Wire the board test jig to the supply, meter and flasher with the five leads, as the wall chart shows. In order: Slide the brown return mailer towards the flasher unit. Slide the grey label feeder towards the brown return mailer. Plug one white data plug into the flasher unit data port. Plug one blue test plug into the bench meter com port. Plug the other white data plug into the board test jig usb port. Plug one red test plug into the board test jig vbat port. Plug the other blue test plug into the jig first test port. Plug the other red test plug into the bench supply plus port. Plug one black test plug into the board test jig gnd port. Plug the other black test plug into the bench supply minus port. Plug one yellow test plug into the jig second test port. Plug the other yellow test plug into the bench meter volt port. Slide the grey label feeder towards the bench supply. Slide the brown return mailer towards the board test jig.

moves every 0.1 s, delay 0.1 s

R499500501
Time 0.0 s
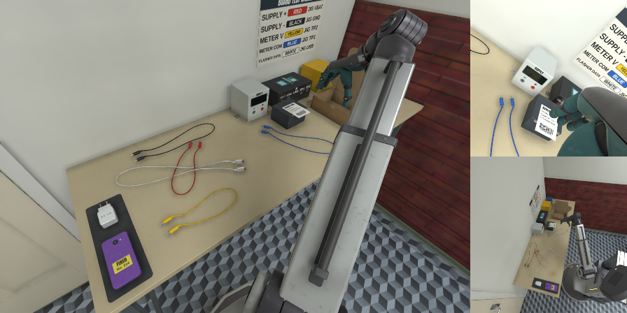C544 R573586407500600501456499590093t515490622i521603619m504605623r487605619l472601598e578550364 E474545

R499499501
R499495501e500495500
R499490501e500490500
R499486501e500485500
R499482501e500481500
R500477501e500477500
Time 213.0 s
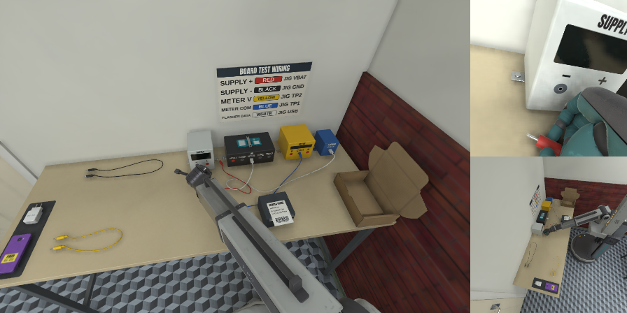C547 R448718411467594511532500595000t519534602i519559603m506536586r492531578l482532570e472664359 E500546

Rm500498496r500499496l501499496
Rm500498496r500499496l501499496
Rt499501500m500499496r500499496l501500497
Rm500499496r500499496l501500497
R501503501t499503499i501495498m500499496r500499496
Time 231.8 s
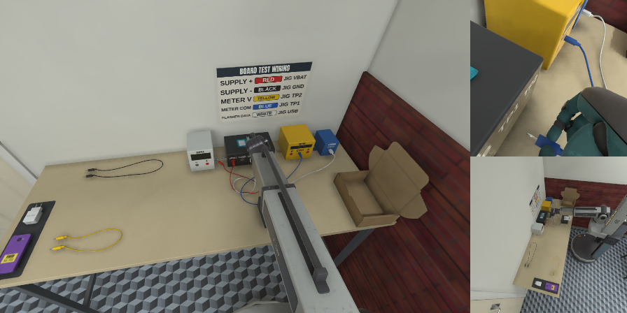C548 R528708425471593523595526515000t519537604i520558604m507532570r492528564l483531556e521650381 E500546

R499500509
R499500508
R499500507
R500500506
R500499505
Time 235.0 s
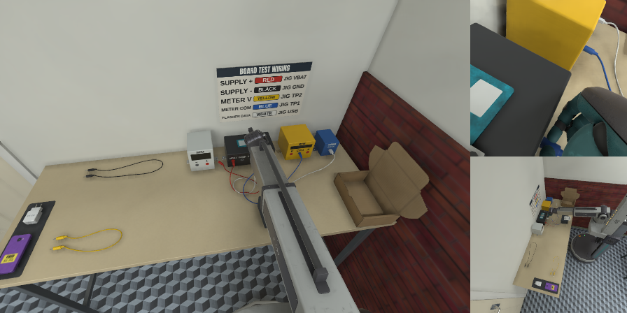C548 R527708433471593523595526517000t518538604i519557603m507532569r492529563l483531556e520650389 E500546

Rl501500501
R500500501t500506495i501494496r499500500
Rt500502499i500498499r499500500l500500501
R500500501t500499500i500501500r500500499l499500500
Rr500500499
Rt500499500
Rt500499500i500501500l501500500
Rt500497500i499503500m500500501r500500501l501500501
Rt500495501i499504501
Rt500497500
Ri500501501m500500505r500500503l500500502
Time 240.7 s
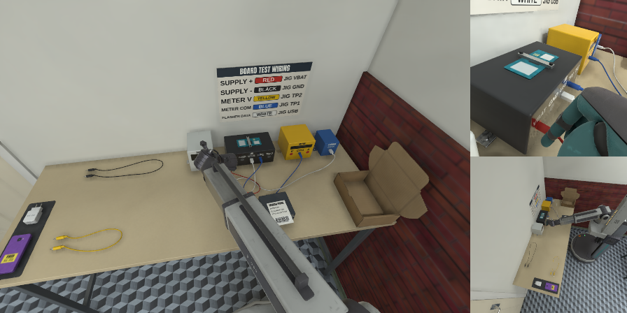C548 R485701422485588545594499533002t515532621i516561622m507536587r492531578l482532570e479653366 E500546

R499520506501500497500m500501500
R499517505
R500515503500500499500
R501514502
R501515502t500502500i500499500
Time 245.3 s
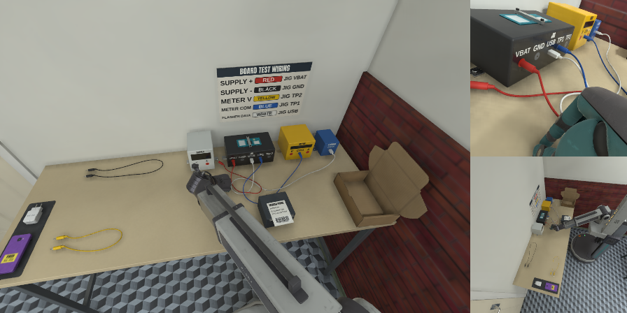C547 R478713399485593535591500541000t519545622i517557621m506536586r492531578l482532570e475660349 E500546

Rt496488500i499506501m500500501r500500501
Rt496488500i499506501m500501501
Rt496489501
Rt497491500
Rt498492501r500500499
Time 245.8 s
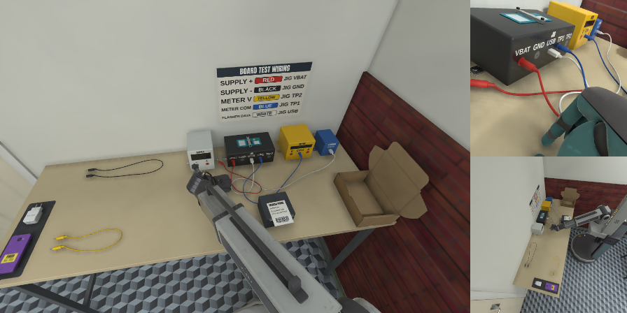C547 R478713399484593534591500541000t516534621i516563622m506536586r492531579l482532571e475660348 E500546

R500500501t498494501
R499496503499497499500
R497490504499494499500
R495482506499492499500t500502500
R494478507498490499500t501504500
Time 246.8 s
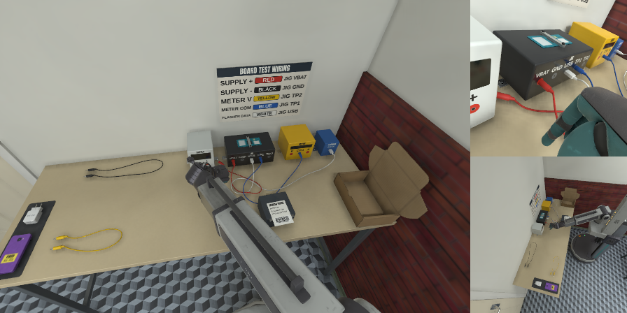C547 R474703402481594528583500556003t515532622i516563622m506536587r492531578l482532571e476651349 E500546

hold
hold
R503501505501503501500
R505502510503506502500t501505498i501495499m500499499r500500498l501500499
R506503516505510503500t500501500i500499500m500500501r500500499l500501500
R508504522507514503500t500501500i500499500m500500501
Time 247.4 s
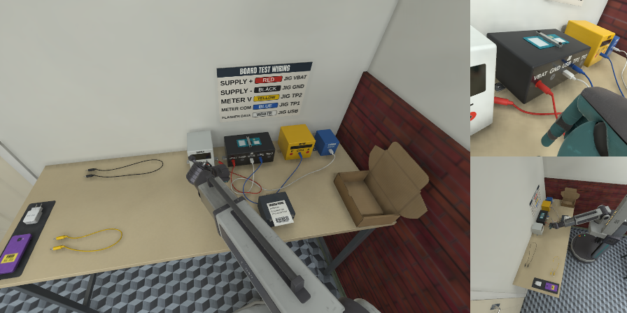C547 R475703404481593531585500552001t515533622i516562622m506536586r492531578l482532570e476652350 E500546

R511506528509518504500t501505499i501495499m500499498r500499498l501500499
R512506532511520504500t500500501i500499500m500501500r499500500l501500501
R510505530510519503500t500500501i500501500m500501500r500500501
R508505525509516502500m500501501
R507507519507512501500
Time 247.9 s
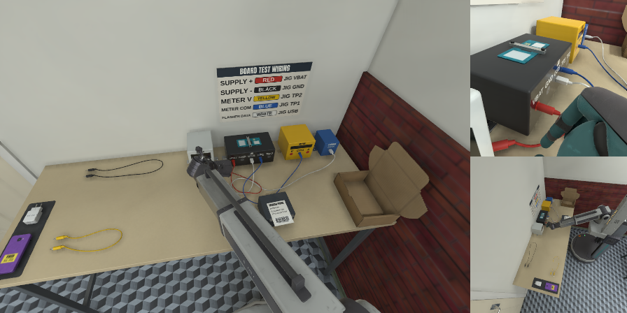C548 R480706420489584553598501520000t515535622i516560622m506537587r491531578l482532570e473658364 E500546

R505509515504508500500
R503511511502504500500
R501512509501502500500
R500512507
R500511505
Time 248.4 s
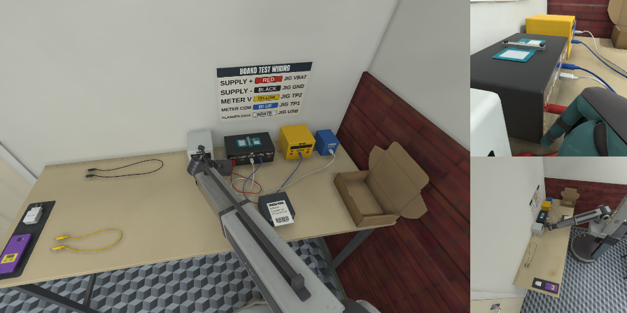C548 R482711427495581558600500509000t515534622i516560622m506537587r492531579l482532571e470665372 E500546

R501507503
Ri500503501
Ri499503501
Rt498499500i499504501
Rt498502500i499500500
Rt499505500i501496499
hold
Rt498505499
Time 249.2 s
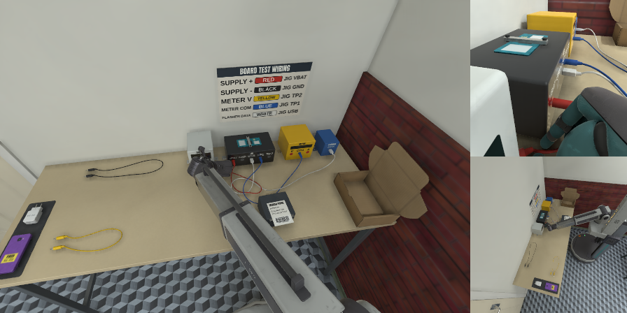C547 R482713428494581559600500509000t517536622i516559622m506537587r492531579l482532571e469667373 E500546

Rt498505500i500499500
hold
Rt498504500i500499500
Rt498505499i501496499m500499500
Rt498506499
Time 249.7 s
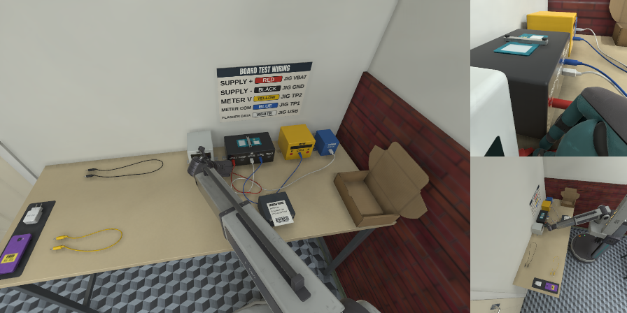C547 R482713428494581559600500509000t517541623i517555621m506537587r492531579l482532571e469667373 E500546

Ri501496499
Rt497506499i500496499
R502500499i500496499
R502499496i500496499
R502498494t498508496i501495498m500499499r500500499l500500499
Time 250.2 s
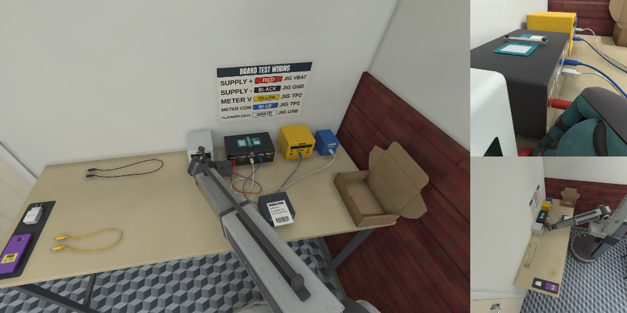C547 R482713428495581559600500509000t517542624i517553620m506537587r492531579l482532571e470667373 E500546

R502498493t499515493i502489496m500498496r500499496l501500497
R502498492t500521490i503483493l502499496
R502498492t501521490i503482492m501498496r500499496l502499496
R502499495m501498496r500499496l502499496
Rm501498496r500499496l501499496
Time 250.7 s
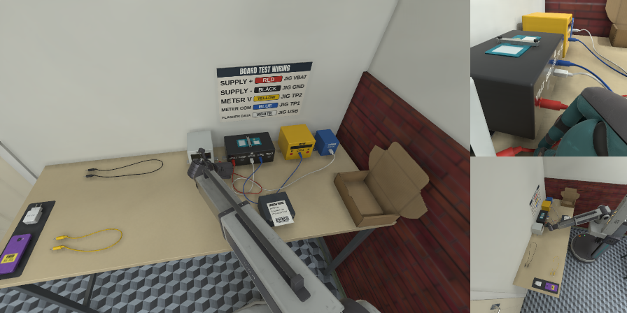C548 R482712424495581558600500509000t517543623i518552620m506537586r492530575l483531566e470666369 E500546

Rm500498496r500499496l501499496
Rm500498496r500499496l501499496
Rm500498496r500499496
Rm501498496r500499496l500500498
Rm501498496r500499496
Rm501498496r500500496l500501499
Rm500498496l500501499
Rr500500497l500501499
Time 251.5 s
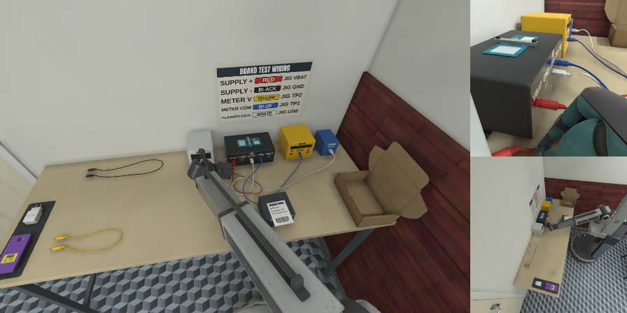C548 R483712423495581558600500509000t517543623i518551620m506536584r492528567l483530558e471666368 E500546

Rm500498496r500500497
hold
Rm501498496
Rm501499496r499501498
hold
Rm500499496
Rm500499496
Rm500499496
Rm501499496
Rm501499496
Rm501499496
Rm500499496
Rm500499496
Rm500499496
Rm500499496
Rm501499496
Rt501520490i502484493r500500499
Rt500513493i501491496m500500502r500500503l501500503
Rt499500497i499502500m500500508r500501509l500500505
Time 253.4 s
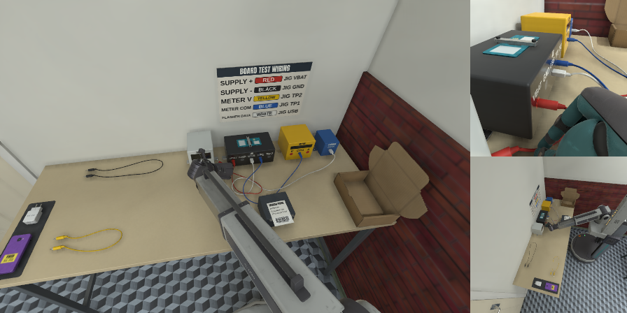C548 R483712423495581558600500509000t516543623i518552620m507534574r492529564l483531557e471666368 E500546

Rt498492499i498508502m500501508l499501512
Rt499492500l500501507
Ri499506502r499502506l499502505
Rm499502507r499501503l500501502
R501499504m499502508r500501503l500501502
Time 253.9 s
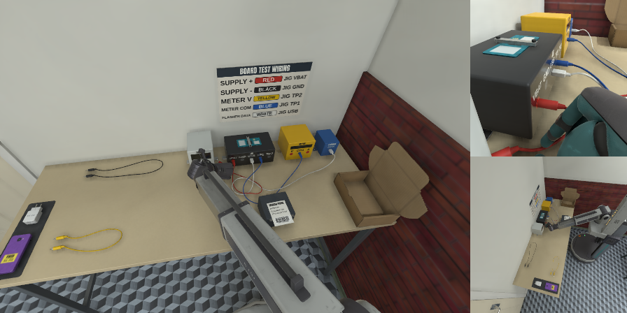C548 R483712423495581558600500509000t515535622i516560622m507535582r491531576l482532567e471666368 E500546

R500499508m499502507l500500504
R500500509m500502504l500500502
R501502508r500500501
R501504505m500501500l500500501
R500505501m500500499
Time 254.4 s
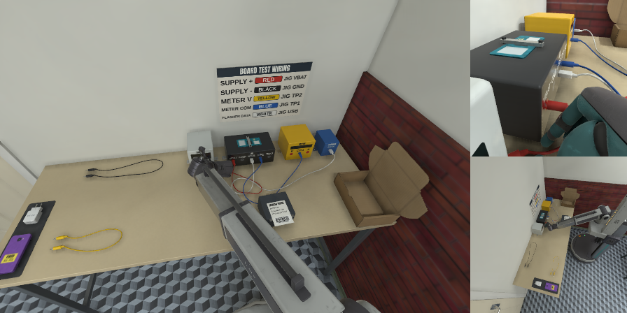C548 R482713427495581558600500509000t515534622i516561622m506538590r492531578l482532570e470666371 E500546

R498504496499498500500
R496502492499497500500m500499499
R495501489498496500500m500499498
R495500489498496500500t497498501
R494500489498496500500t496498501
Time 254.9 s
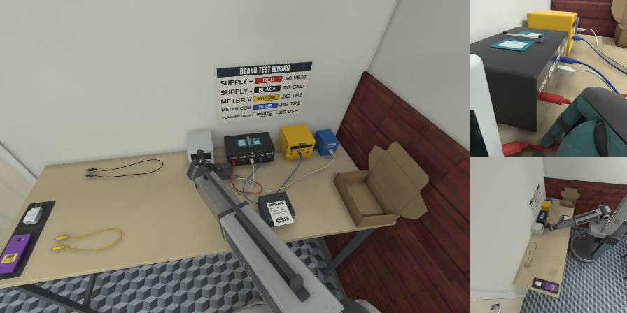C547 R480714423492582556599500513000t518536621i516561622m506537588r492531578l481532570e470667369 E500546

R494501489498496500500t496498501
R495501489498497500500t496497501
R495501488497497500500t495496501
R494501485497496499500
R493501482496495499500t494496501
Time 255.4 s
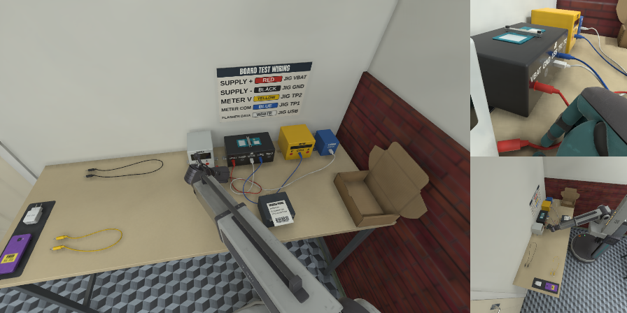C547 R477713416489584553598500520000t517536622i516561622m506537587r492531578l481532570e469665362 E500546

R493501480496495499500t494495501
R493501480496495499500t494495501
R495501480496496499500t494494501
R496502480495497499500t494494501
R496502479495498499500t494495501
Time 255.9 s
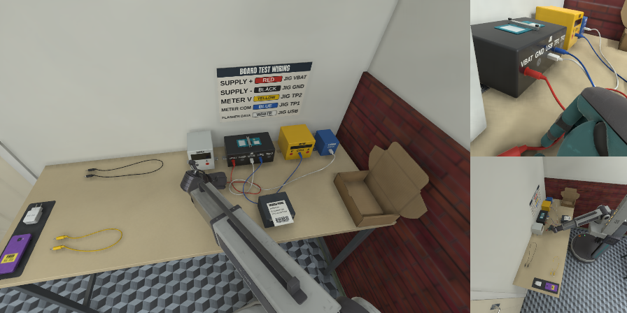C547 R473713405487588546596500528000t516535622i516561622m506537587r492531578l481532570e468663353 E500546

R497502479496498499500t493495501
R499502481497499499500t493494501
R499502485497500499500
R500502492
hold
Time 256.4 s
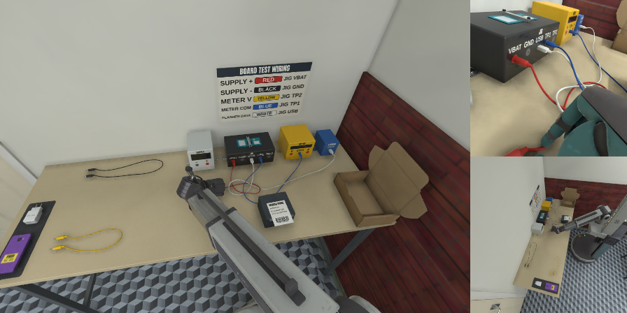C547 R472713395488590541596500529000t515535622i516561622m506537587r492531578l481532570e468662345 E500546

R501502500499500500500
hold
hold
hold
R501495501t494492501i500502500
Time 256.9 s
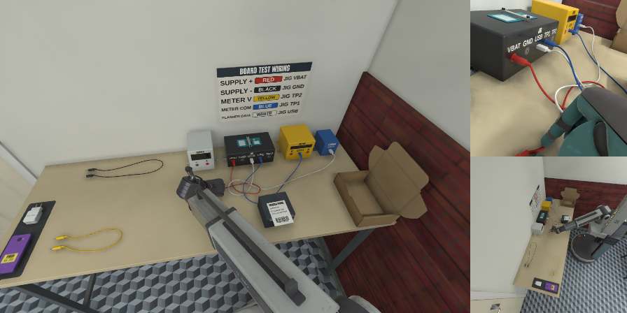C547 R472713395487590541596500529000t515535622i516561622m506537587r492531578l481532570e468661345 E500546

R501488502499499500500
R501486503499495500500t500494500i499505500
R501489503499490500500t505496500i499508501
R501493503499485499500t505495500i499510501
R500496504499480499500t504492499i500511500
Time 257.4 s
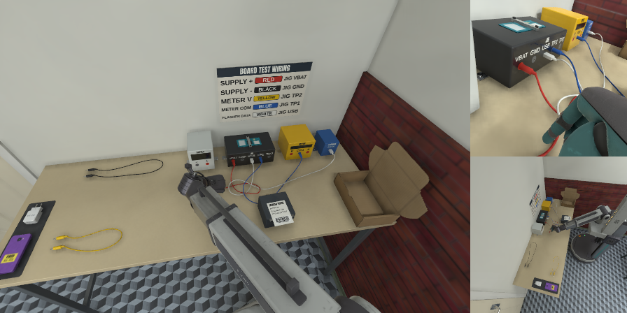C547 R472708396484591538592500539012t513525622i515568623m506537587r492531578l481532570e470657344 E500546

R500497504499477500500t502491500i500511500
R500496504499476500500i500507500
R499496504499475499500t500496500
R499496505499475499500
R499496505499475499500
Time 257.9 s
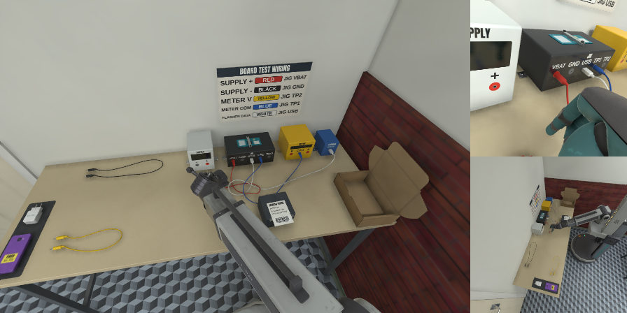C547 R471706397472592525566500575028t515516622i515579623m506537587r492531578l481532570e481654341 E500546

R499497505499475499500
R498497505498475499500
R498496505499476499500
R499497504499478500500
R499498503499481500500
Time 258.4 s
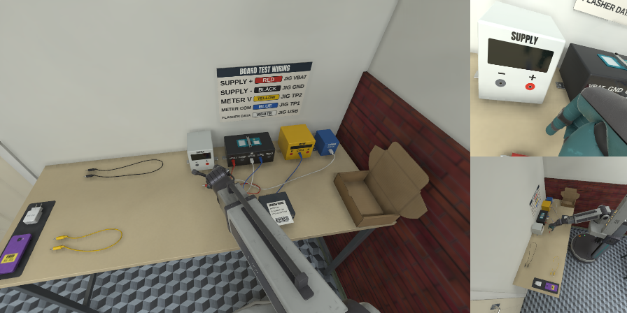C547 R469704399467594510527500596028t515515622i515579623m506537587r492531578l481532570e492652345 E500546

R500498503500487500500
R500498502500492500500
R501499501500496500500
hold
R501500501
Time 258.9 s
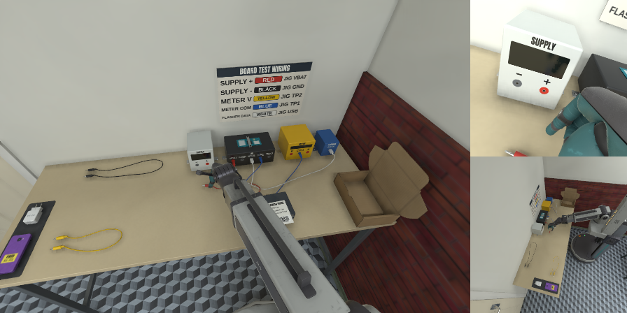C547 R469703399467594503509500600028t515515622i515579623m506537587r492531578l481532570e497651348 E500546

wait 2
Rt500497500i500504499
Rt500490501i500512498
Rt500482501i500519497
Rt500479500i500519496
hold
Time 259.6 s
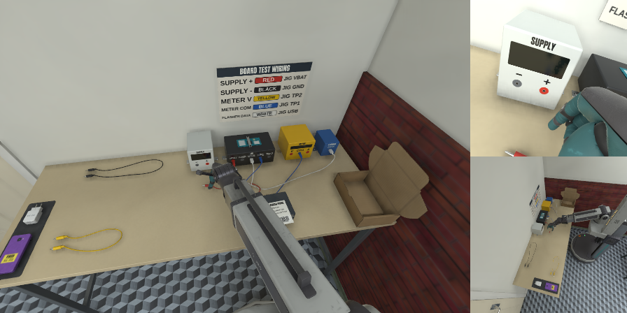C547 R469703400466594503509500600038t515509623i515587622m506537587r492531578l481532570e497651348 E500546

Rt500492499
hold
hold
R501501500t500502500i500499501
R501504500t500505500i500495502
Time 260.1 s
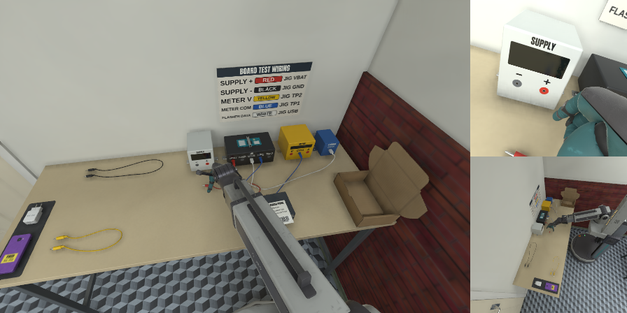C547 R469703400466594503509500600065t515490622i515603619m506537587r492531578l481532570e497651348 E500546

R501510501t500508500i500492502
R501515501t500510500i500491503
R501511501t500510499i500491500
Rt500510493i500491494
Rt500511487i500491489
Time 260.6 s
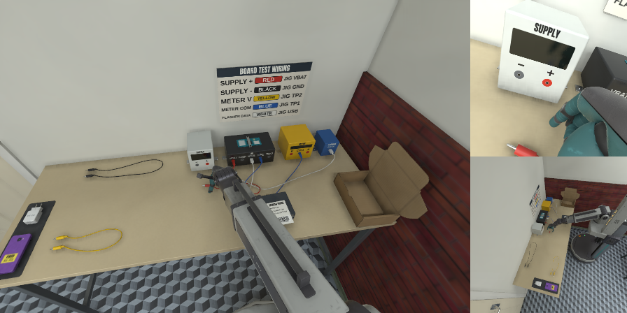C548 R469708400466594503509500600048t515502622i515592621m506537587r492531578l481532570e497655348 E500546

R501500500t500509487i501491485
Rt501509490i501490489
Rt501509494i501490494
Rt501510496i501490499
Rt501510498i501490500
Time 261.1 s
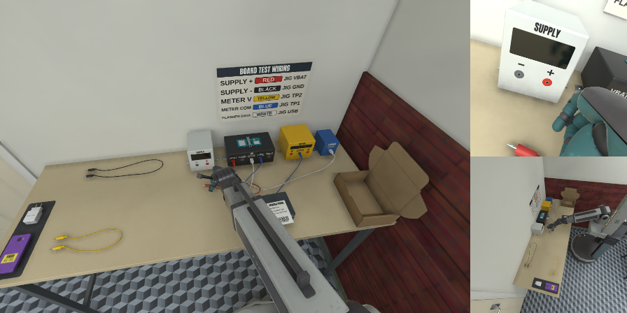C547 R469708399466594503509500600024t516518606i516576605m506537587r492531578l481532570e496655348 E500546

Rt501506499i501495500
Rt501502499i501496499
hold
Rt500501500
Rt500503500
Rt500501500i500498500m500500499r500500499l501500500
R496505502500499501500t500501500i500499500
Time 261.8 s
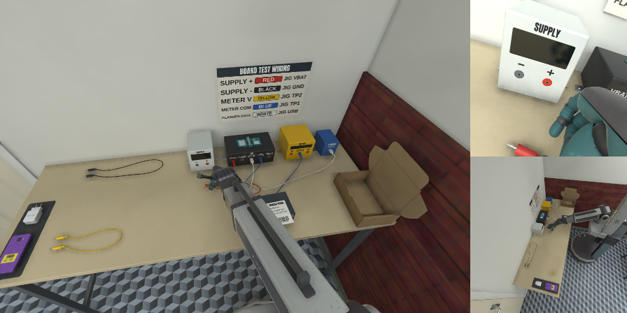C547 R469708399466594503509500600009t518528604i518567605m506537587r492531578l481532570e496655348 E500546

R490513504500497501500i500499500
R489517504t500501500i499500500
R493517503500499500500m500500501
R497515501500499500500
R500514501
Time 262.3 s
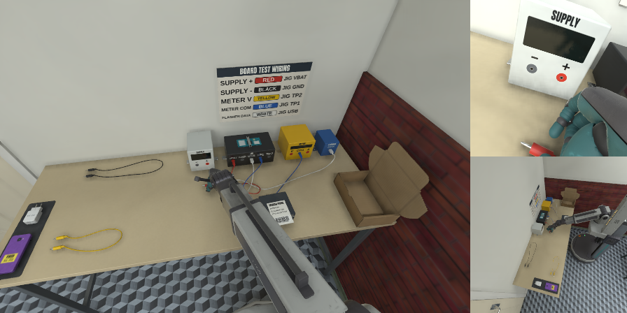C548 R465714400466594502507500600007t518529604i518566605m506536586r492531578l482532570e494661350 E500546

R501510501
Ri500500501
Rt499504501i500497501
hold
Rt499504501i500496501
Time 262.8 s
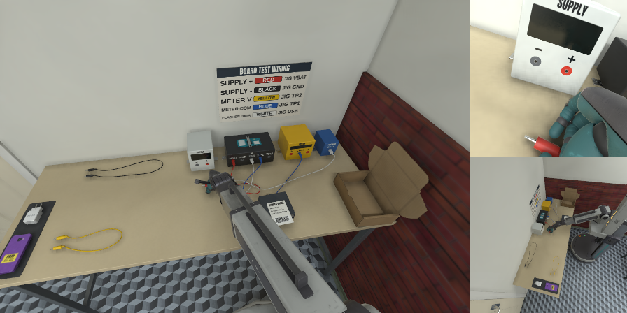C547 R464718401466594503506499600006t518530603i518565604m506536587r492531578l482532570e493663351 E500546

Rt499503501i500496500
Ri500496500
Rt499503501i500496500
Rt499499501i500500501
Rt499501500i500498499m500499497r500500498l500500499
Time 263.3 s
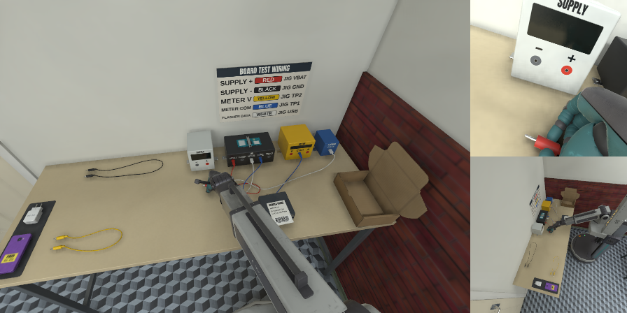C547 R464718401466594502506500600000t518534603i519558604m506536587r492531578l482532570e493663351 E500546

Rt499502499m500498496r500499496l501499496
Rt500503500i501497499m500498496r500499496l502499496
Rt499503500m500498496r500499496l502499496
Rm500498496r500499496l501500496
Ri500496499m501499496r500499496l501499496
